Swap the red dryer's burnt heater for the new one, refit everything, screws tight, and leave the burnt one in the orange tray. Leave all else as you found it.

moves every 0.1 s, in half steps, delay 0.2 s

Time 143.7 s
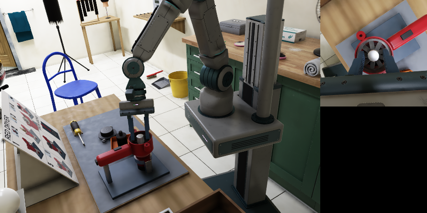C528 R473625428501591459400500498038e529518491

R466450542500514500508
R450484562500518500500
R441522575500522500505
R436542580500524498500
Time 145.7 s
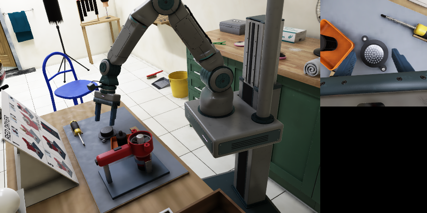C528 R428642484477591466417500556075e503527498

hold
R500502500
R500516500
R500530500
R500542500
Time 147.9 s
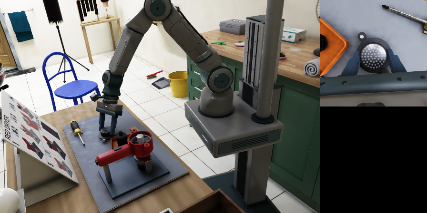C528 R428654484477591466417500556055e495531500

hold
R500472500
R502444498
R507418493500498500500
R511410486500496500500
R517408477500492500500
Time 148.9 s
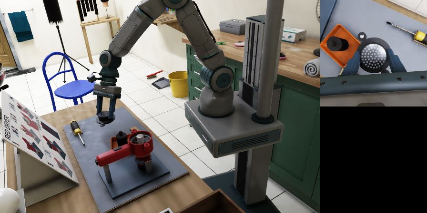C528 R431630480478591464414500552055e513522498

R561456422500476498500
R564470416500474500500
R569480413500472500500
R569486411500472500500
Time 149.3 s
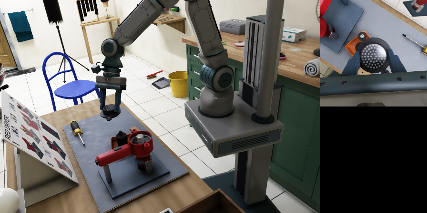C528 R444617464485591462407500537055e527517499

R570490409500472500500
R570490409500470500500
R569492411498472500500
R566496417498474500500
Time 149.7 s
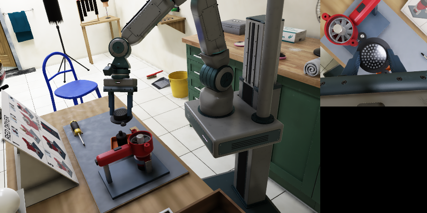C528 R457614448492591460402500520055e532516498

R561506426500476500500
R537520452500484498500
R516532479
R503524496498498500500
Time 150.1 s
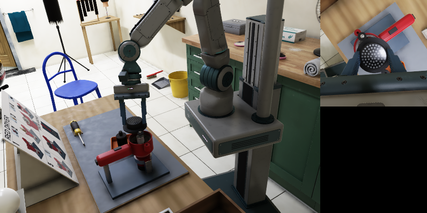C528 R470613430499591459400499500055e534516496

R502508500
hold
hold
R500502500
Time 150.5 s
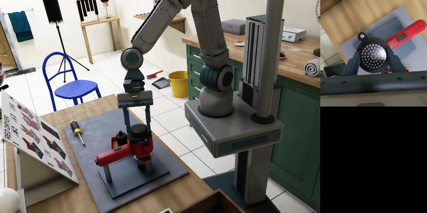C528 R473618428501591459400500497055e532516494

R500504500
R500508500500498498500
R500510500
R498510500
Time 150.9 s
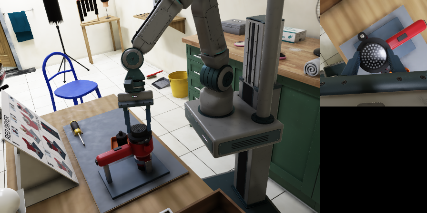C528 R473618427501591459400500497055e532516494

R500510500
R500510500
R500510500
R500510500
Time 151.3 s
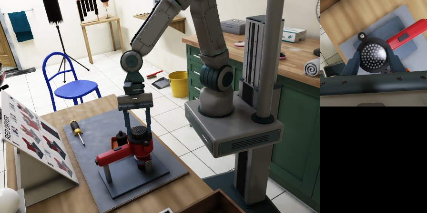C528 R473621427502591459400501496055e530517493

R500512500
R500500500500500500500
hold
hold
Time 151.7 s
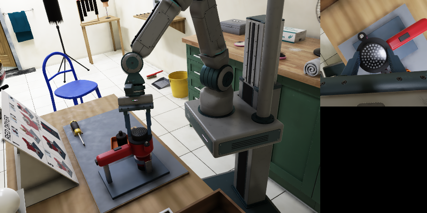C528 R473621427502591458400500496055e530517492

hold
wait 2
R500500500502500500519
hold
hold
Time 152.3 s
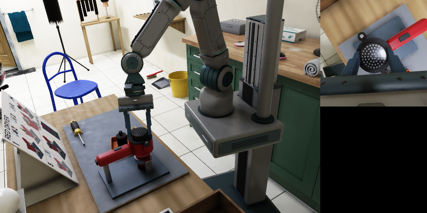C528 R473621427502591458400500496055e530517493

hold
R500496502
R500474502
R495452503
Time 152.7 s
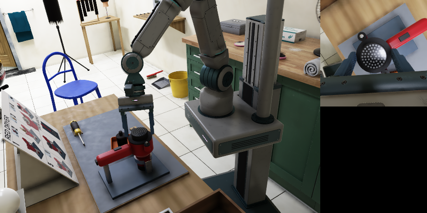C528 R473621427502591459400500496074e530517492

R476452522504496501497
R452470542508492501496
R430500558510490502500
R423522567510488502497
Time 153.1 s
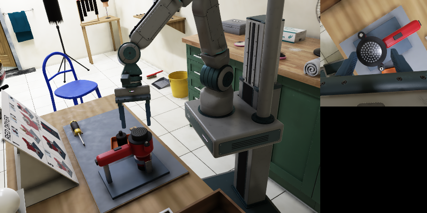C528 R470613430502592461400500494070e533516495

R420532571512486502500
R420532571511488504497
R420532569511488504500
R420532569511488504500
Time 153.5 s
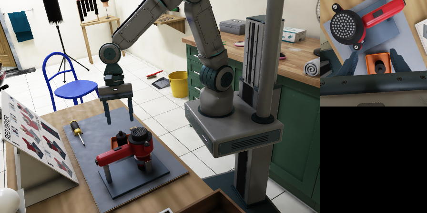C528 R453617444503595468401499485064e524519492

R420534571512488502500
R420532569512488502495
R420532571511488504500
R420532569511486504500
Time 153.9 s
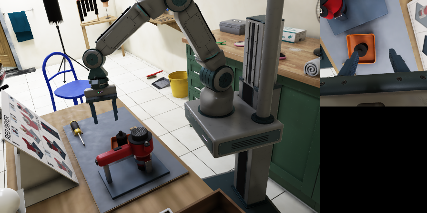C528 R435625460504597477403498476059e508526490

R420532571511486504500
R420532569511488504495
R420532571511488504500
R420532569511488504497
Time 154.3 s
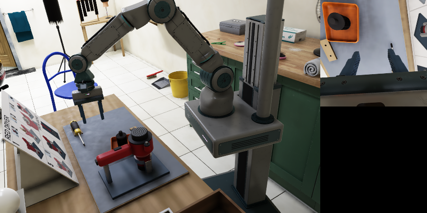C528 R420631473504599485406498467054e497532490

R418532570511488504500
R420532569511488504500
R425530565511488504500
R430526558509490504497
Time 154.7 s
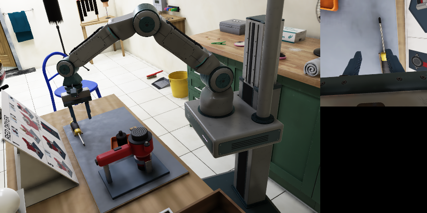C528 R403637487502600493409499459051e484542492

R447520545508492503500
R464514532506494503500
R483506517
hold
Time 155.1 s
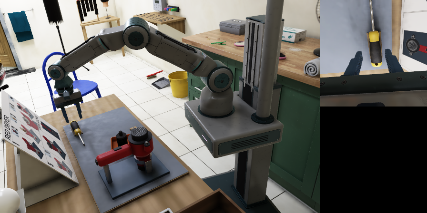C528 R390642498501600499412500453048e474554495

R498500500500500500500
hold
hold
R496514511
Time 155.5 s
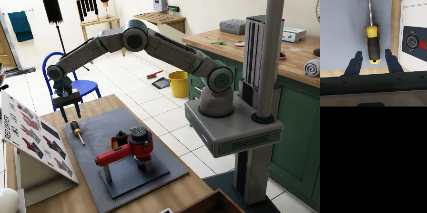C528 R389643499500600500412500452048e472556496

R490528521
R488546522
R491550517
R497546508
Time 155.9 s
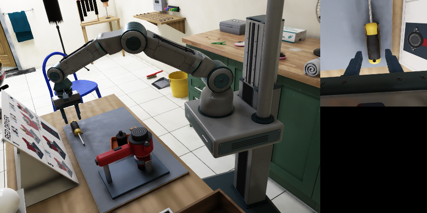C528 R387647502500600500412500452048e470558497

R498532502
R500518500
hold
hold
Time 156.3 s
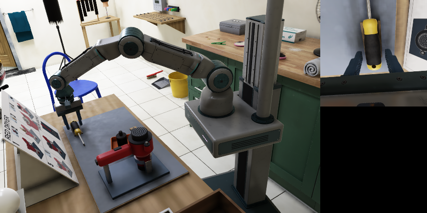C528 R387655503500600500412500452048e467563498

R500498500500500500460
R500498500500500500460
R500500498500500500468
hold
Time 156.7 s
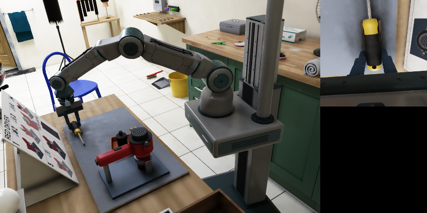C528 R387655504500600500412500452031e467563498

hold
hold
R498474500
R498444498500498502500
R498416498501492506500
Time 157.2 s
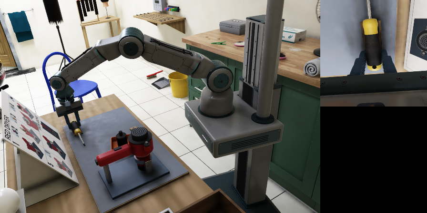C528 R387655503501600500412501452031e467563498

R499410494500482510500
R494418489501468518500
R491432484499458526500
R491452480498452530500
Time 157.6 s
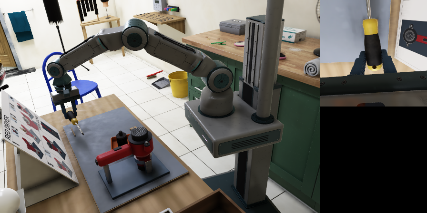C528 R386639502495600500417496444031e472555498

R490466480500450531500
R490476480500450533500
R492476478500450533500
R494476479500448533500
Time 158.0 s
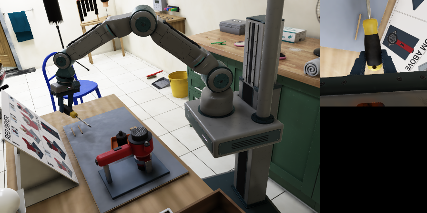C528 R384629498471596494448479417031e483542501

R492476476500448531500
R492478476498450530500
R494476477498450532500
R497476475498448532500
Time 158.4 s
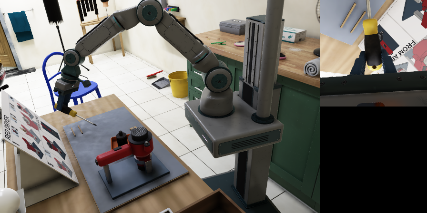C528 R382625494456588483482472406031e487537507

R495476475500448533500
R495476475500448533500
R497476475500448533500
R498476475498448532500
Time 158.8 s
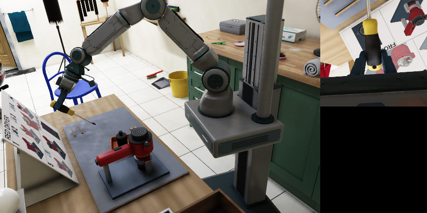C528 R381620488446577465523473406031e490536521

R498476475498448530500
R498474475500448533500
R500476476500448533500
R502490476500452531500
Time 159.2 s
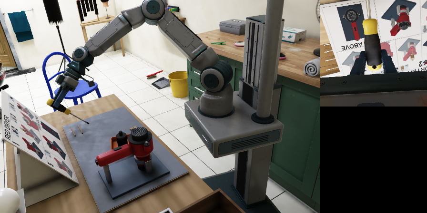C528 R381615483447565445560483422031e489542539

R502504480499456528500
R503522486499472518500
R501532494
R501524496500498500500
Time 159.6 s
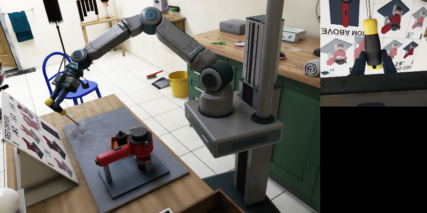C528 R381614479455554429584499446031e485554552

hold
hold
hold
R502500500500500500507
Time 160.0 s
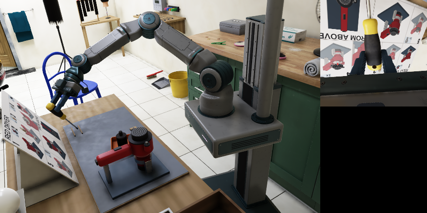C528 R381618478456554428585499448031e483559554

R502504500
R502508502
R500510500
R500510500
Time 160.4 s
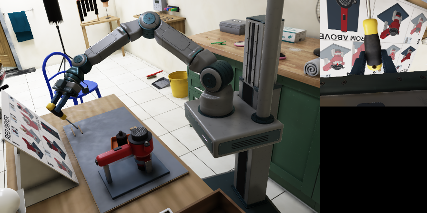C528 R381619478456554428585499448032e483560555

R500510500
R500510500
R500510500
R500510500
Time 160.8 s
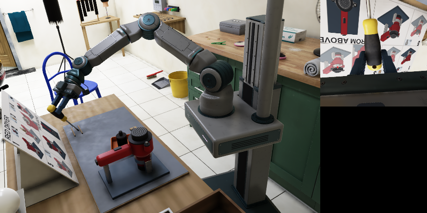C528 R381621478456554428585499448032e483561555

R500498500
R502498502
hold
hold
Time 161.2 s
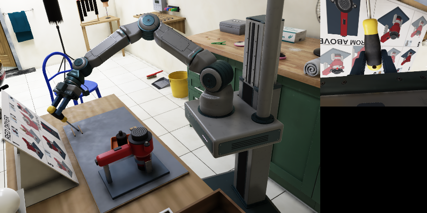C528 R381621478456554428585500448032e482561555

hold
hold
R503498507504500499500
R506498513509500496500
R511496516518500491500
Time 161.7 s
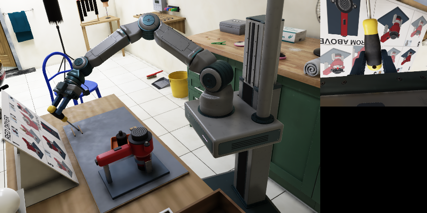C528 R381621478456554428585499448032e483561555

R514494521525500484500
R516494523534500480500
R515494527535500478500
R515494527537500478500
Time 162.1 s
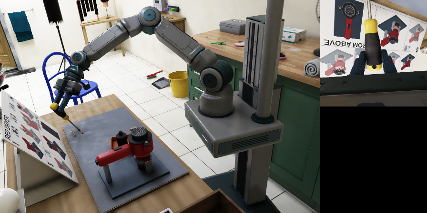C528 R384620482461566436586500448032e484553549

R515496529537500478500
R517498530537500478500
R517498530535500478500
R517500530535502478500
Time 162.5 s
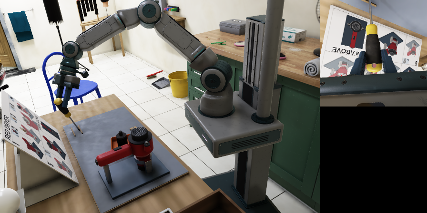C528 R387618487473585455586500449032e485545535

R517500530537500478500
R517502528537500478500
R515502527537500478500
R516504525532500480500
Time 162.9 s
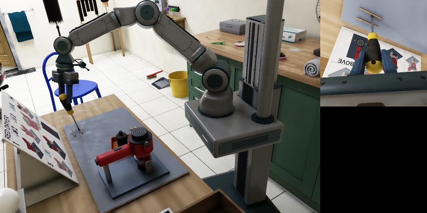C528 R390617493486597478586500448032e483543524

R512504521528500483500
R508504512518500489500
hold
hold
